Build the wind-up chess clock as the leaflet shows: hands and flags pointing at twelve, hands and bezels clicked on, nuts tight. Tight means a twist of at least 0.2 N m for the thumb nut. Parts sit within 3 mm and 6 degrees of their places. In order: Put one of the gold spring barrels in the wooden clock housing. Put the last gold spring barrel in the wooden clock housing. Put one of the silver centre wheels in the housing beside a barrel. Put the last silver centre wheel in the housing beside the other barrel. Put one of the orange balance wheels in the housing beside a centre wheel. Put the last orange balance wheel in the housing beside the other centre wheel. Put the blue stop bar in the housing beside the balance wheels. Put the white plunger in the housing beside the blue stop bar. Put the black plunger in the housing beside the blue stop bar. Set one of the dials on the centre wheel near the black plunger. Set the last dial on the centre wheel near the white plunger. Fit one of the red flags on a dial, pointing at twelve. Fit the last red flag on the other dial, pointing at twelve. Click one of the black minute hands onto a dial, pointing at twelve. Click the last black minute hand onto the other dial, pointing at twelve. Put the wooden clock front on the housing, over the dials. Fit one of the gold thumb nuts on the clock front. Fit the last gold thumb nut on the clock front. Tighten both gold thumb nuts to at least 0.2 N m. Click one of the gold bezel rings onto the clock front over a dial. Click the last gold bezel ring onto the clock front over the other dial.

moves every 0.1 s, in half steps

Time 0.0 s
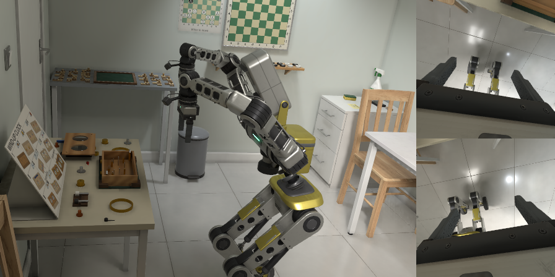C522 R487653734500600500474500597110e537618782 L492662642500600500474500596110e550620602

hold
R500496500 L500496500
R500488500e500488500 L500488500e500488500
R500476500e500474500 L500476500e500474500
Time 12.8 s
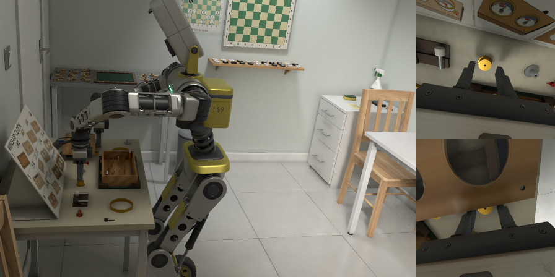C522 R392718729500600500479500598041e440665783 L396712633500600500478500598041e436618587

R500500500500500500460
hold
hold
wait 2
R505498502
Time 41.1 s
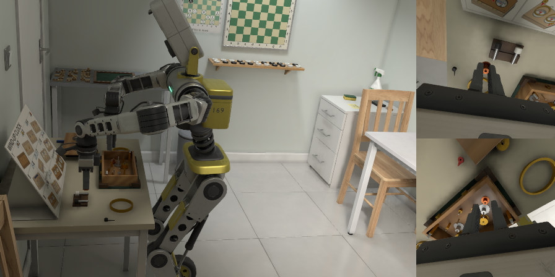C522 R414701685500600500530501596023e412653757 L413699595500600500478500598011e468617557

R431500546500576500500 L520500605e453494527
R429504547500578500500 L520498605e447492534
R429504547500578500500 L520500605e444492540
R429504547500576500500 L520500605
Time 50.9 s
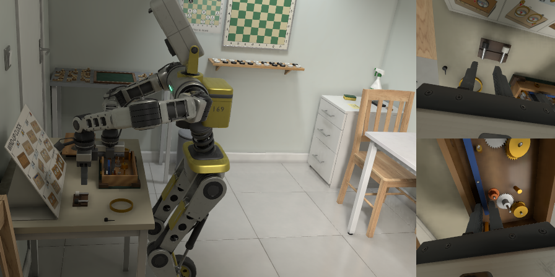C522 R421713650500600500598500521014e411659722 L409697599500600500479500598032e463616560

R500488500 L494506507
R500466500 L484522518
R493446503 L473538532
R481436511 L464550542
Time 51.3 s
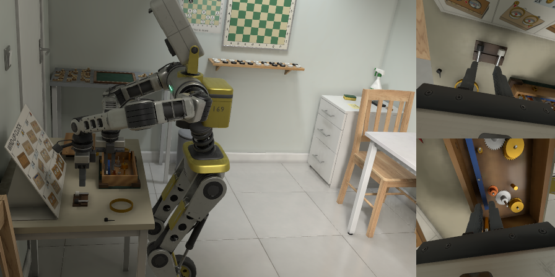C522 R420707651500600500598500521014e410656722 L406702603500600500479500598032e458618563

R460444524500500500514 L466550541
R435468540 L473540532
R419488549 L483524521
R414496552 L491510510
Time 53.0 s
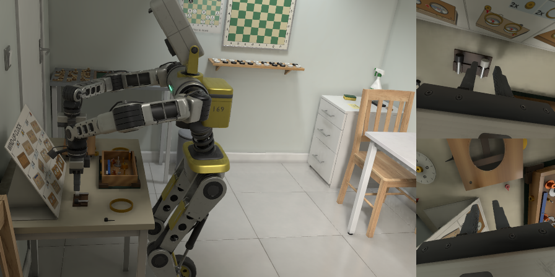C522 R377697677500600500598500521028e406644743 L400710610500600500479500598032e450623569

L501516497e495502504
L500530500
L501536502
L500532500
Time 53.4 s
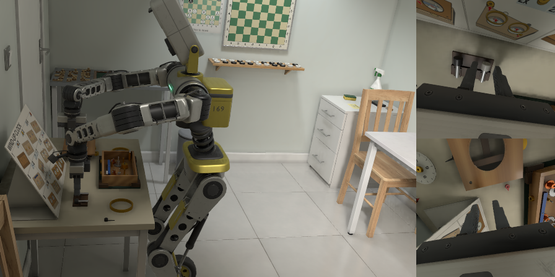C522 R377697677500600500598500521028e406644743 L400716610500600500478500598032e449625570

L500518500
L500506500
hold
L500500500500500500468
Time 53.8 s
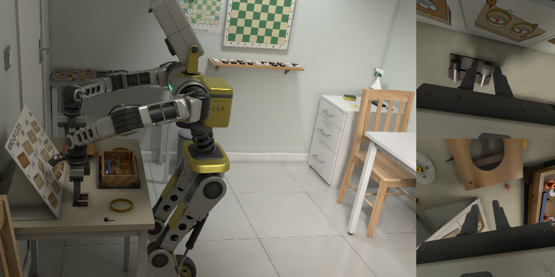C522 R377697677500600500598500521028e406644743 L400718610500600500479500598032e448626571

hold
hold
hold
L500494500
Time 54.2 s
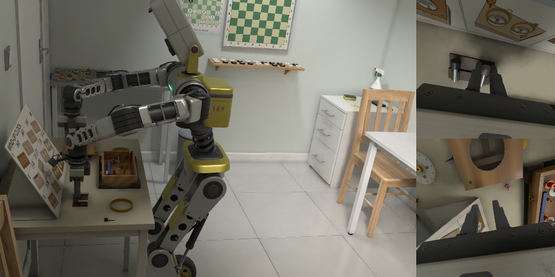C522 R377697677500600500598500521028e406644743 L400718610500600500479500598016e448626571

L500472500
L500446504
L501430526
L500428555
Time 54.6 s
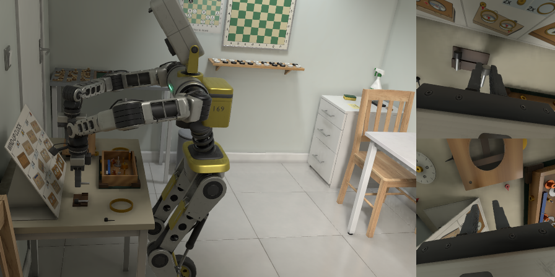C522 R377697677500600500598500521028e406644743 L400706613500600500478500598016e449621570

L501448585e467472539
L502474604e455482555
L504490612e451492563
L502496608e452500569
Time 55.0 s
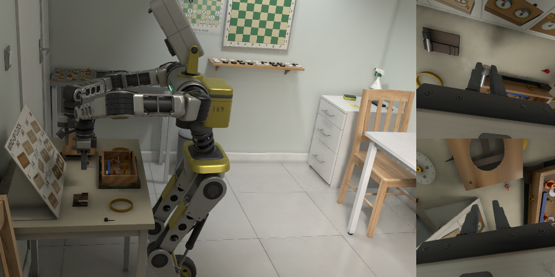C522 R377697677500600500598500521028e406644743 L400701635500600500479500598016e441617580

L502526582
L501558552
L501566522
L501556506
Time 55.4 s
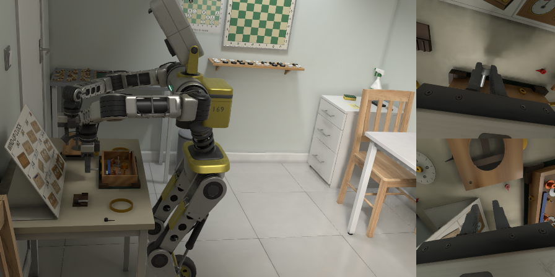C522 R377697677500600500598500521028e406645743 L401711645500600500479500598016e434623590

L500532500
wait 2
L500500500
hold
L504502500
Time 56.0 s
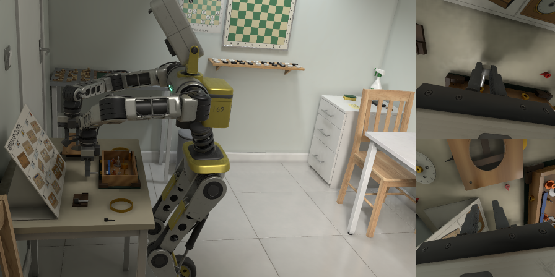C522 R377697677500600500598500521028e406645743 L401714645500600500479500598016e434625591

L511502500499500498500
L516500502
L519500503
L512500503
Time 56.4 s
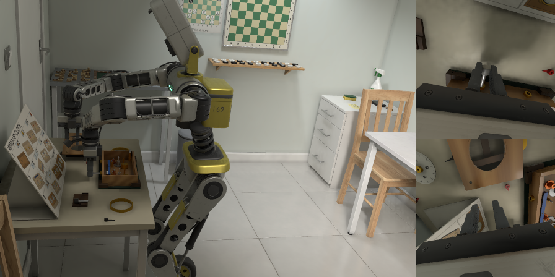C522 R377697677500600500598500521028e406645743 L404714645501600500479500598016e434625590

hold
hold
R482494513 L512500501
R462488523 L522500505
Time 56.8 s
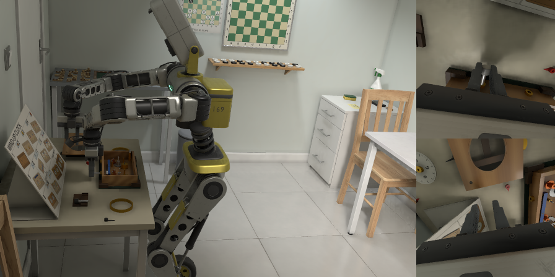C522 R375697678500600500598500521028e406644743 L405714646501600500479500598016e434625590

R456486528 L527500506
R462490523 L524500505
R478494514 L514500502
L504500500502500499510
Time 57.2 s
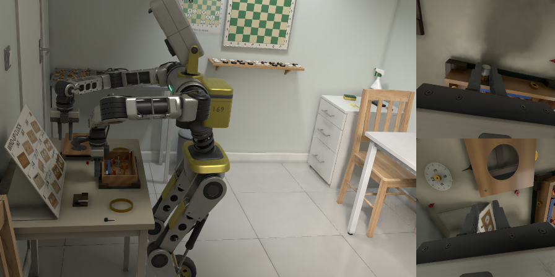C522 R368695682500600500598500521028e406642744 L410714647501600500479500598016e435624589

hold
L500500500500500500500
hold
L500496500
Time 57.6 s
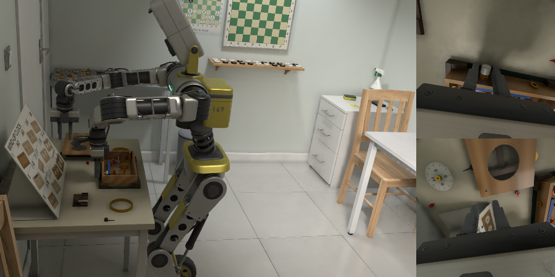C522 R368695682500600500598500521028e406642744 L410714647501600500478500598026e435624589

L500476500
L499454498
L501438488e513456481
L504436470500500500506
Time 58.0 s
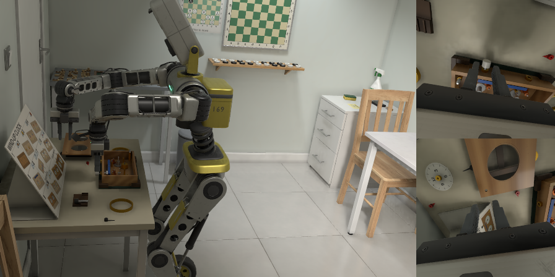C522 R368695682500600500598500521028e406642744 L410706646501600500478500598026e436619587

L506456440
L509484413
L512500398
L511500397500502500500
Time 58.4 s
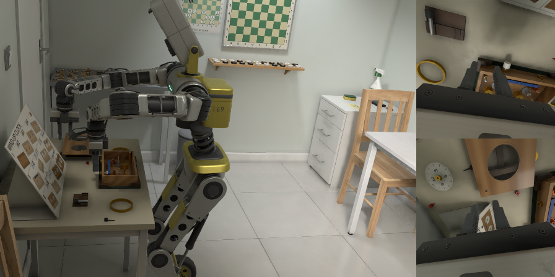C522 R368695682500600500598500521028e406642744 L411700632500600501479500598032e446615574

L511500397e562498442
L510502399e562498448
L509508402498500501500e562506453
L510518410e554510463
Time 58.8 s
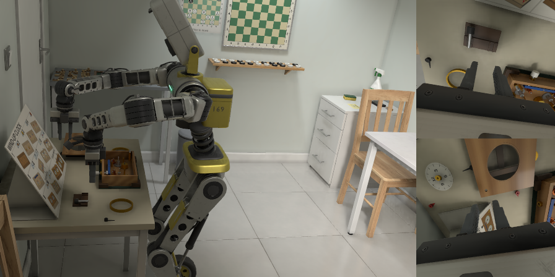C522 R368695682500600500598500521028e406642744 L414701608500600501480499598032e460616562

L508530439
L503536472
L499526492
hold
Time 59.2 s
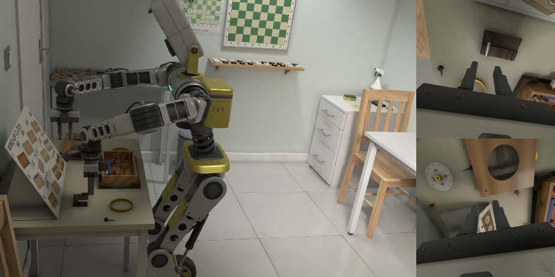C522 R368695682500600500598500521028e406642744 L415707599500600500480500598032e464618559

hold
hold
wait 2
B509500500
B523500500
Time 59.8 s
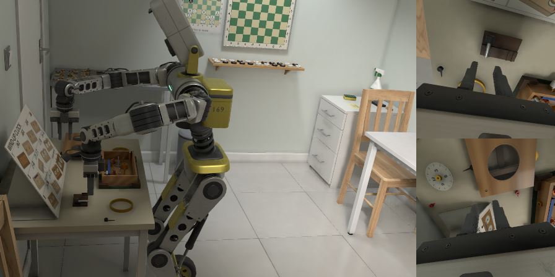C522 R367694682499600500598501521028e405642744 L414707599500600500480500598032e463618559

L497502499 B535500500
B535500500
B523500500
hold
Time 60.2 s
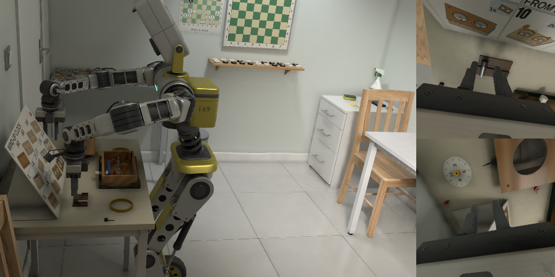C522 R353695679500600500598500521028e392642741 L400707596500600500479500598032e450618556

hold
hold
hold
hold
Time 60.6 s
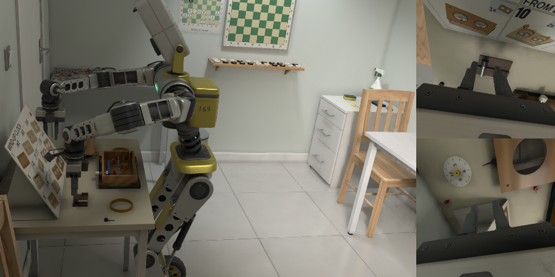C522 R354695679500600500598500521028e392642741 L401707596500600500479500598032e451618556

hold
L506500499500498500500
L511502500e510512493
L509516500500498500500e506524495
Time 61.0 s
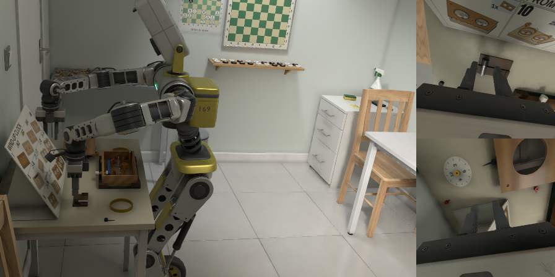C522 R354695679500600500598500521028e392642741 L402707596500600500479500598032e452619555

L504530500e501528497
L500536500e491518504
L499534498e491512504
L500534500
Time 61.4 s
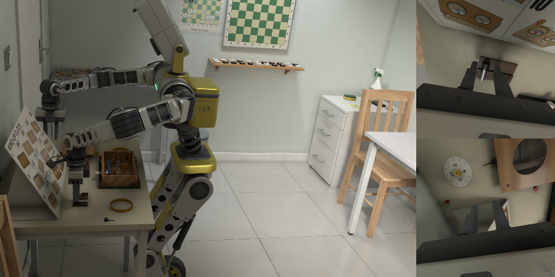C522 R354695679500600500598500521028e392642741 L403714596500600500478500598032e451623556

L500528500
L500516500
L500504500
hold
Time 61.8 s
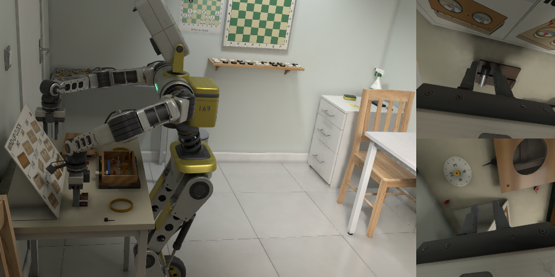C522 R354695679500600500598500521028e392642741 L403718596500600500478500598032e450625556

L500500500500500500468
hold
hold
hold
R500500504 L500496500
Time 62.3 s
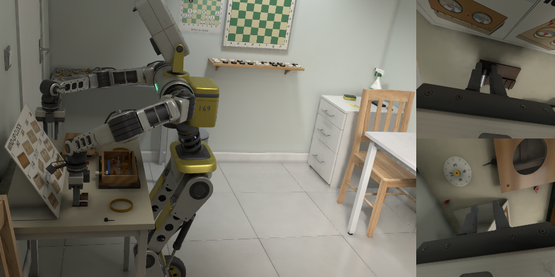C522 R354695679500600500598500521028e392642741 L403718596500600500478500598016e450625556

R494506525 L500474500
R488514551 L498450505
R478522578 L497432528
R468526591 L495430553
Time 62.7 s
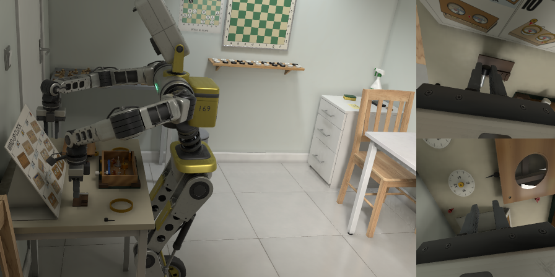C522 R352697689500600500598500521028e394643748 L403709598500600500478500598016e451622555

R456526594 L493452578
R448526591 L489478594e437486546
R439524584 L489492603e430490555
R430524579 L489496603
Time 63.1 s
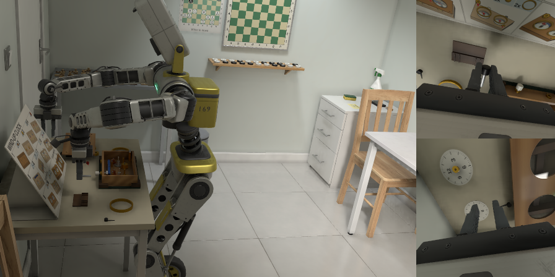C522 R341703709500600500598500521028e396643755 L400702617500600500478501598016e439618564

R426526570 L489496603
R428534560 L489496603
R452540539 L489496603
R478542519 L489496603
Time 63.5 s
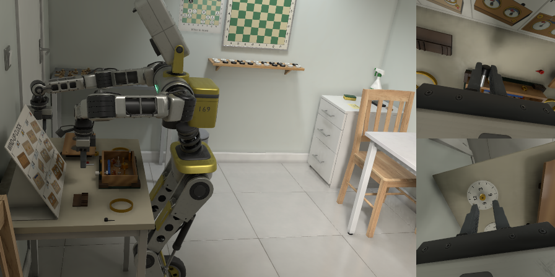C522 R327710721500600499598500521028e394644747 L398701639500600500478501598016e426619579

R492528506 L489494603
L489496603e458502589
L489500603
L490506596
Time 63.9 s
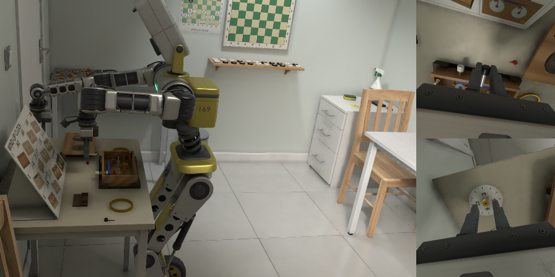C522 R326714722500600500598500521028e394645744 L396700659500600499478501598016e417620598

L494534566
L495560533
L498566510
L499552503
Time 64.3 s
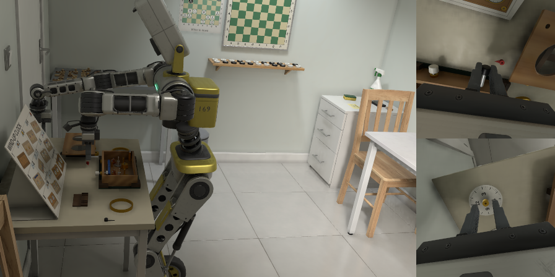C522 R326714722500600500598500521028e394645744 L395709671500600500478500598016e414628608

L502528499
L499510498
hold
hold
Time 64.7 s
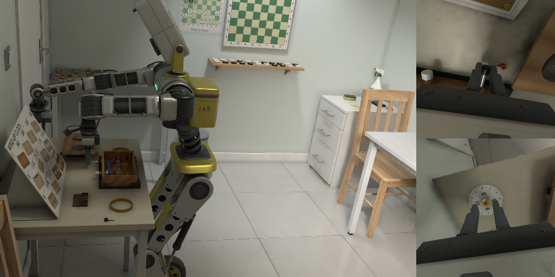C522 R326714722500600500598500521028e394645744 L395714671500600500478500598016e414630608

hold
hold
hold
R499500498
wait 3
R500510500 L505500502
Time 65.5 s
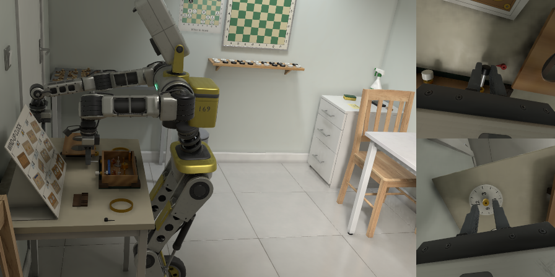C522 R326714722500600500598500521028e394645744 L395714671500600500478500598016e414630608

R501522502 L512498503
R501526502 L518498505
R500522500 L519500504
R500512500502500499500
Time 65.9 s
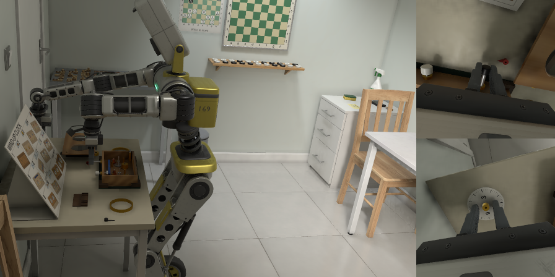C522 R326719722500600500598500521028e394647742 L398714672500600500478500598016e414630608

hold
hold
hold
R500500500500500500472
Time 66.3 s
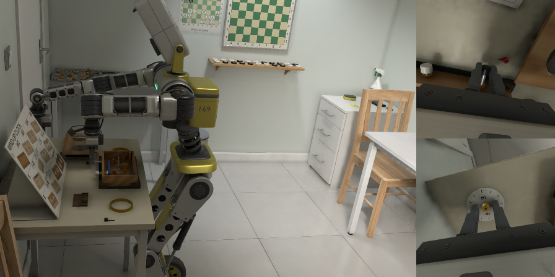C522 R326719722500600501598500521025e394647741 L398714672500600500478500598016e414630608

hold
hold
hold
R499490498
R499472498
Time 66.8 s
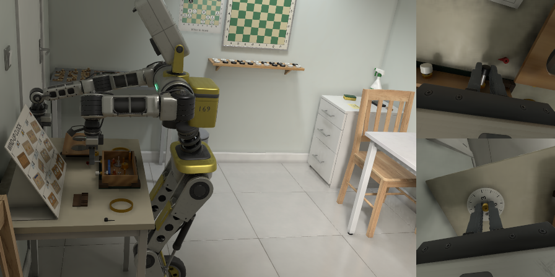C522 R326717722500600500598500521013e394647741 L398714672500600500478500598016e414630608

R500458500
R501458502
R500470500
R500486500
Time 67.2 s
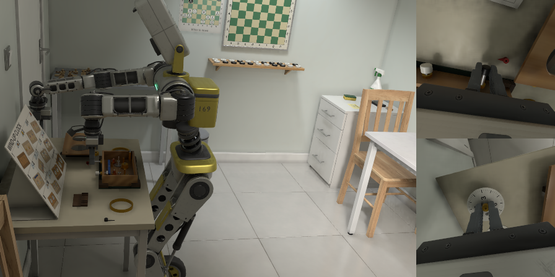C522 R326710722500600501598500521013e393644745 L398714672500600500478500598016e414630608

R500496500
hold
hold
L512500503
L522500505
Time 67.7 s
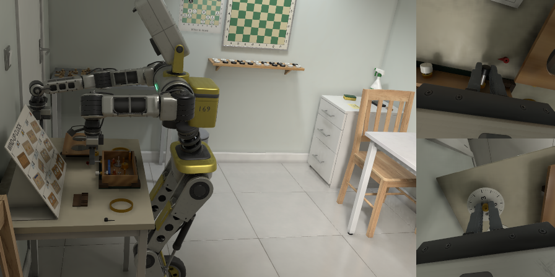C522 R326710722500600500598500521013e393644745 L398714672500600500478500598016e414630608

L527500506
L524500505
L514500502
L505500502499500498510
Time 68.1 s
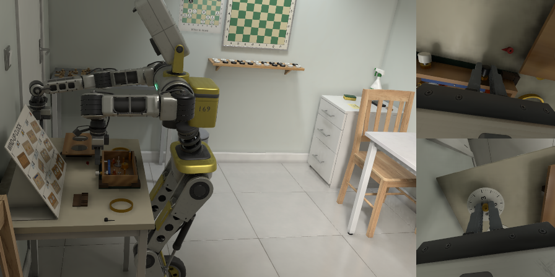C522 R326710722500600500598500521013e393644745 L404714673500600500478500598016e414629608

hold
hold
hold
R502496499 L500496500
